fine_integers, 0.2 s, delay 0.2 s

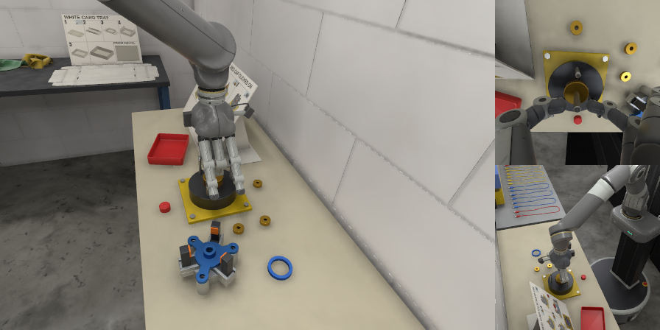R 642 74 108, -2 -4 -100, -33 -94 4, 31, tips 0 -30 157, 30 125 157, 0 24 160, -30 124 158. Camera 337 -386 523, 54 59 -60, 77 -64 7
64177,7369,10818,30577,-5262,-176,3088,0,-2986,15749,3034,12463,15710,0,2432,16005,-3034,12407,15763

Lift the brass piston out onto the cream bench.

64159,7290,10873,30585,-5266,-130,2022,0,-2332,15808,3034,12404,15693,0,1933,16005,-3034,12474,15723
